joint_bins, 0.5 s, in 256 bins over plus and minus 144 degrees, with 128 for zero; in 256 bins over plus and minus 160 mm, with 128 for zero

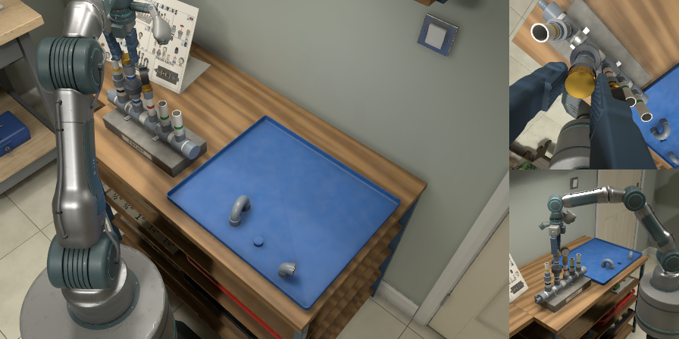R joints -39 30 70 0 79 -168, 508 389 304, 0 0 -100, 45 -89 0, 31. Torso joints 96. Base. Camera -138 -607 1209, 48 40 -78, 65 -76 1

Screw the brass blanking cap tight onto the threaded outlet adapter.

128 127 130 128 127 153 62 128 128 128 128
